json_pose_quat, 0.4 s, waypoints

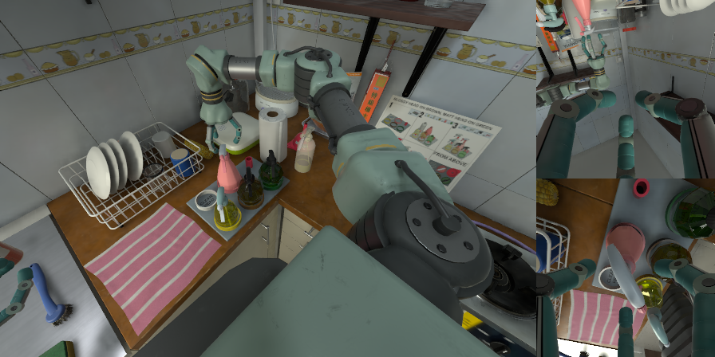R 589 -322 233, 0 -1 -100, -100 8 0, 73, tips 0 -45 147, 38 22 147, -38 22 147. L 475 197 298, 50 -87 0, 80 46 -38, 26, tips 0 21 146, 18 -11 147, -18 -10 146. Base. Head -44 49. Camera 83 -53 671, 47 -46 -75, -69 -72 0
{"right": {"position": [0.589, -0.322, 0.233], "rotation": [0.003, 0.678, -0.735, 0.002], "gripper": 0.073, "thumb": [0.000, -0.045, 0.147], "index": [0.038, 0.022, 0.147], "middle": [-0.038, 0.022, 0.147]}, "left": {"position": [0.475, 0.197, 0.298], "rotation": [0.533, 0.229, 0.669, -0.466], "gripper": 0.026, "thumb": [0.000, 0.021, 0.146], "index": [0.018, -0.011, 0.147], "middle": [-0.018, -0.010, 0.146]}, "base": [0.000, 0.000, 0.000], "head": [-0.762, 0.850]}

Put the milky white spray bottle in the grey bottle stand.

{"right": {"position": [0.552, -0.401, 0.254], "rotation": [0.003, 0.673, -0.740, 0.001], "gripper": 0.074, "index": [0.039, 0.022, 0.147], "middle": [-0.039, 0.023, 0.147]}, "left": {"position": [0.475, 0.196, 0.298], "rotation": [0.530, 0.224, 0.669, -0.470], "middle": [-0.019, -0.010, 0.146]}, "base": [0.000, 0.000, 0.001]}
